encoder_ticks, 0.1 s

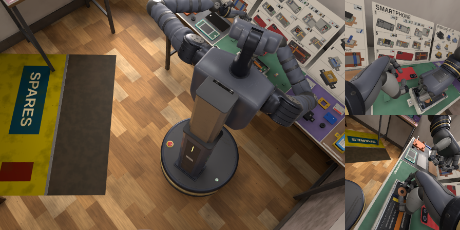R joints 48 16 -60 103 67 -75 -7, 412 76 838, -17 3 -98, 19 98 0, 17, tips 17 24 107, 17 68 108, 6 44 67, -10 41 61, -21 40 54. L joints 61 69 -75 109 117 -28 17, 500 158 920, -19 -77 -61, -97 25 0, 9, tips 18 -30 107, 18 -64 108, 6 -43 74, -10 -40 66, -21 -39 60. Torso joints 642. Base. Camera -596 -141 2164, 33 22 -92, 62 -79 4
2590,2236,1369,3215,2807,1191,1965,17,17,24,107,17,68,108,6,44,67,-10,41,61,-21,40,54,2738,2830,1189,3291,3379,1732,2243,9,18,-30,107,18,-64,108,6,-43,74,-10,-40,66,-21,-39,60,642,0,0,2048

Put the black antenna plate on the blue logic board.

2584,2238,1370,3214,2806,1199,1958,13,17,25,105,17,64,107,6,44,67,-10,40,61,-20,40,55,2737,2830,1189,3290,3379,1732,2243,9,18,-30,107,17,-64,108,6,-43,75,-10,-40,66,-21,-39,59,642,0,0,2048
